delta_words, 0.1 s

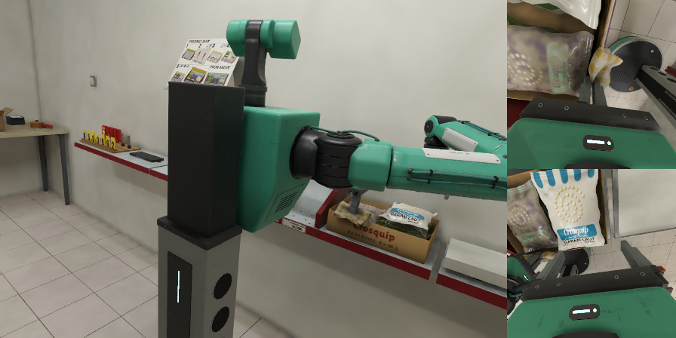R 591 291 960, 0 100 1, 80 0 -61, 110. L 399 411 1043, -4 100 1, -60 -2 -80, 5. Base. Camera 496, 2 26 96, 100 -8 0

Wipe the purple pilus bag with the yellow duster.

R right 0 tipaway 0 L right 23 up 5 away 30 tipaway 0 close 5 B500500500
